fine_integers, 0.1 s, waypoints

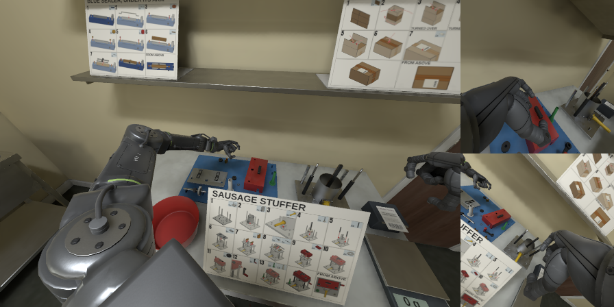R 506 -107 514, 0 0 -100, 87 50 0, 31, tips 13 9 91, 13 70 91, 6 37 63, -8 34 55, -18 32 50. L 598 413 263, 24 -81 -54, -96 -27 -2, 31, tips 13 -9 91, 13 -70 91, 5 -36 63, -8 -33 56, -18 -33 50. Base. Head 41 40. Camera 120 50 775, 58 50 -65, 65 -76 0
50594,-10704,51439,-15701,-27156,-46,3113,1261,945,9079,1280,6976,9130,551,3660,6261,-802,3360,5524,-1797,3248,4989,59817,41264,26298,18658,-14198,10397,3087,1251,-942,9116,1270,-6956,9130,533,-3622,6292,-850,-3339,5576,-1825,-3295,4999,0,0,0,7070,7064

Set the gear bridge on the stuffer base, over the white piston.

50119,-9532,51639,-15709,-27212,19,3110,1254,927,9067,1276,6990,9132,550,3660,6295,-802,3361,5534,-1753,3283,5035,59472,42284,26098,18535,-14126,10486,3153,1218,-870,9123,1256,-6969,9131,532,-3620,6282,-854,-3336,5568,-1808,-3290,5004,-6284,11503,1053,7053,7060
